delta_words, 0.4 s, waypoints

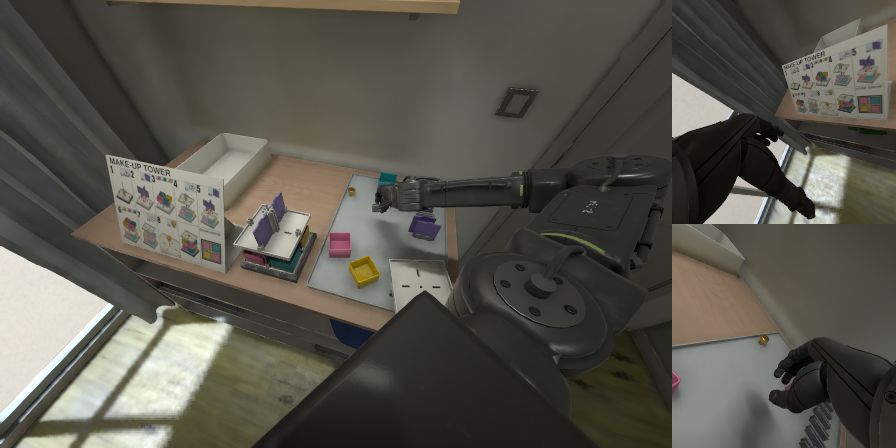R 144 501 508, -4 98 17, -13 -18 97, 15, tips 12 26 105, 20 53 105, 6 53 105, -9 34 56, -18 32 50. L -486 279 116, 0 100 0, 61 0 -79, 81, tips 13 10 103, 18 -89 104, 3 -90 105, -11 -90 102, -24 -88 86. Base. Head -38 49. Camera 647, 0 75 66, 100 0 0

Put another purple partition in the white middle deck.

R right 176 down 26 near 23 tipaway 1 cw 26 tipright 1 close 1t500500500i500500500m500500500r500500500l500500500 L right 0 tipaway 0 B500500500 E500500
